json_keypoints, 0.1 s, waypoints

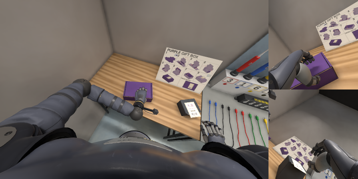R 252 -405 144, 92 -1 -40, 40 8 91, 26, tips 15 26 124, 21 67 125, 4 67 125, -12 68 121, -27 70 110. L 434 -48 117, 43 -20 -88, -90 1 -44, 56, tips 15 -12 124, 21 -82 125, 4 -83 125, -13 -83 122, -27 -85 109. Base. Head 5 59. Camera 118 6 723, 52 4 -86, 9 -100 0
{"right": {"points": [141.9, -403.2, 191.5, 242.8, -406.5, 122.8, 261.0, -402.7, 164.7], "thumb": [15.3, 26.3, 124.5], "index": [20.6, 67.5, 125.0], "middle": [4.4, 66.9, 125.1], "ring": [-12.0, 68.4, 121.2], "little": [-27.4, 70.2, 109.6]}, "left": {"points": [382.5, -23.6, 222.5, 399.7, -47.7, 100.2, 467.8, -48.1, 133.3], "thumb": [14.8, -11.5, 123.9], "index": [20.8, -81.9, 125.2], "middle": [4.4, -82.6, 125.3], "ring": [-12.8, -83.0, 121.8], "little": [-27.5, -84.7, 109.3]}, "base": [0.0, 0.0, 0.000], "head": [0.087, 1.027]}

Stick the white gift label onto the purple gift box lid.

{"right": {"points": [159.8, -404.2, 155.0, 260.6, -406.0, 86.0, 279.0, -402.2, 128.1], "thumb": [15.4, 26.0, 124.5], "index": [20.6, 67.6, 125.0], "middle": [4.4, 67.1, 125.2], "ring": [-12.0, 68.7, 121.2], "little": [-27.8, 70.6, 109.5]}, "left": {"points": [382.9, -23.6, 222.9, 399.5, -47.8, 100.6, 467.5, -48.2, 133.1], "thumb": [14.9, -11.4, 123.9], "index": [20.8, -82.1, 125.2], "middle": [4.4, -82.4, 125.3], "ring": [-12.8, -82.8, 121.8], "little": [-27.5, -84.4, 109.3]}, "head": [0.099, 1.014]}
